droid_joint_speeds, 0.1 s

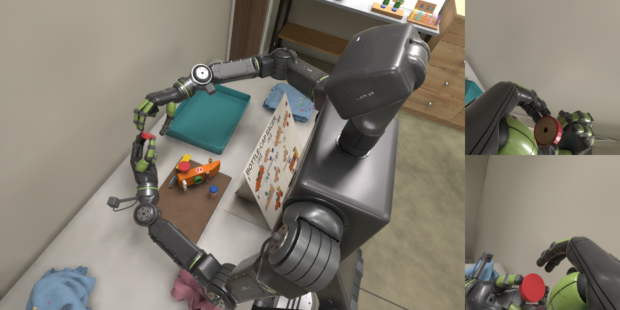R joints 68 45 -75 95 132 -24 -36, 526 -23 311, 1 70 -71, 58 58 58, 56, tips 15 12 124, 24 82 126, 6 82 125, -10 41 66, -21 40 59. L joints 16 5 -16 82 121 -43 41, 528 1 286, 2 -70 72, -82 40 41, 35, tips 15 -21 124, 24 -71 125, 6 -71 125, -10 -42 56, -22 -42 51. Torso joints 474. Base. Camera 132 454 963, 17 -60 -78, -91 -40 11

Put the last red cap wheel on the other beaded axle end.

[-0.04, -0.08, -0.02, -0.04, -0.04, 0.06, -0.01, 0.42, 0.000, 0.000, 0.000, 0.000, 0.000, 0.000, 0.000, 0.000, 0.000, 0.000, 0.000, 0.000, 0.000, 0.000, 0.000, 0.00, 0.00, 0.00, 0.00, 0.00, 0.00, 0.00, 0.79, 0.000, 0.000, 0.000, 0.000, 0.000, 0.000, 0.000, 0.000, 0.000, 0.000, 0.000, 0.000, 0.000, 0.000, 0.000, 0.000, 0.000, 0.000, 0.00]
